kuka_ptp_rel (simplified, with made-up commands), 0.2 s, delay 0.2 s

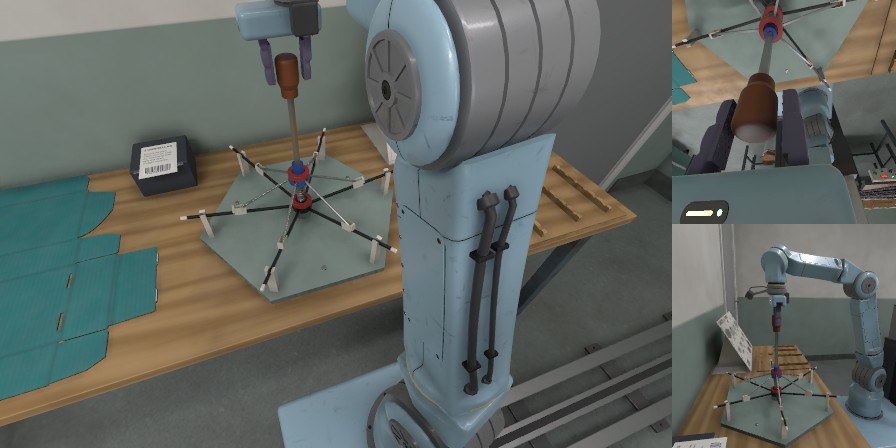R joints -18 11 -14 74 -37 117 144, 490 48 1060, 0 0 -100, 1 -100 0, 42. Torso joints 282. Base. Camera 14 159 1267, 63 -22 -75, -33 -95 0

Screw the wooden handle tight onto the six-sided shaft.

PTP_REL {A1 1.86, A2 0.96, A3 2.84, A4 -1.43, A5 -0.59, A6 0.42, A7 -21.04}
